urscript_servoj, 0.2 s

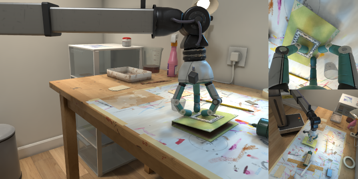R joints 84 223 235 -6 -84 -132, 121 -921 18, -10 -12 -99, 66 74 -15, 30, tips 0 -23 132, 20 11 133, -20 12 133. Torso joints 532. Camera -435 -808 241, 96 11 -27, 12 -99 2
servoj([1.4641, 0.223, 0.235, -0.1107, -1.4660, -2.3024])
rq_move(201)
set_thumb([0.000, -0.023, 0.132])
set_index([0.020, 0.011, 0.133])
set_middle([-0.020, 0.012, 0.133])
set_torso([0.532])

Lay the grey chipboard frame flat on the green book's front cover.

servoj([1.4650, 0.223, 0.235, -0.1110, -1.4663, -2.3032])
rq_move(202)
set_torso([0.543])
